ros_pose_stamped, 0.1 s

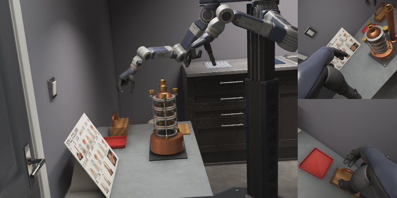R 594 -361 293, 2 -1 -100, 85 -53 2, 40, tips 15 19 124, 24 75 126, 7 75 125, -10 40 66, -21 39 59. L 512 226 493, 0 0 -100, -64 77 0, 96, tips 15 12 123, 24 -106 124, 6 -106 125, -10 -41 66, -21 -39 60. Base. Camera 1520 1490 753, -49 -84 -24, -85 52 -8
right_pose: {position: {x: 0.5935, y: -0.3613, z: 0.2927}, orientation: {x: 0.873, y: 0.487, z: 0.009, w: 0.009}}
right_gripper: {position: 0.0402}
right_thumb: {thumb_x: 0.0153, thumb_y: 0.0195, thumb_z: 0.1241}
right_index: {index_x: 0.0241, index_y: 0.0746, index_z: 0.1257}
right_middle: {middle_x: 0.0066, middle_y: 0.0747, middle_z: 0.1254}
right_ring: {ring_x: -0.0100, ring_y: 0.0400, ring_z: 0.0661}
right_little: {little_x: -0.0214, little_y: 0.0394, little_z: 0.0592}
left_pose: {position: {x: 0.5120, y: 0.2255, z: 0.4925}, orientation: {x: -0.340, y: 0.941, z: 0.001, w: 0.000}}
left_gripper: {position: 0.0960}
left_thumb: {thumb_x: 0.0154, thumb_y: 0.0122, thumb_z: 0.1230}
left_index: {index_x: 0.0239, index_y: -0.1064, index_z: 0.1241}
left_middle: {middle_x: 0.0059, middle_y: -0.1059, middle_z: 0.1254}
left_ring: {ring_x: -0.0103, ring_y: -0.0406, ring_z: 0.0659}
left_little: {little_x: -0.0212, little_y: -0.0389, little_z: 0.0597}
base: {forward: 0.0000, left: 0.0000, turn_left: 0.000}

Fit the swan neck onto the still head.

right_pose: {position: {x: 0.5949, y: -0.3601, z: 0.2927}, orientation: {x: 0.873, y: 0.488, z: 0.008, w: 0.010}}
right_thumb: {thumb_x: 0.0154, thumb_y: 0.0194, thumb_z: 0.1241}
right_ring: {ring_x: -0.0100, ring_y: 0.0402, ring_z: 0.0665}
right_little: {little_x: -0.0212, little_y: 0.0395, little_z: 0.0593}
left_pose: {position: {x: 0.5131, y: 0.2267, z: 0.4917}, orientation: {x: -0.340, y: 0.940, z: 0.000, w: 0.000}}
left_thumb: {thumb_x: 0.0154, thumb_y: 0.0121, thumb_z: 0.1224}
left_index: {index_x: 0.0239, index_y: -0.1067, index_z: 0.1237}
left_middle: {middle_x: 0.0059, middle_y: -0.1057, middle_z: 0.1253}
left_ring: {ring_x: -0.0104, ring_y: -0.0406, ring_z: 0.0653}
left_little: {little_x: -0.0209, little_y: -0.0392, little_z: 0.0596}
base: {forward: -0.0265, left: -0.0455, turn_left: -0.023}
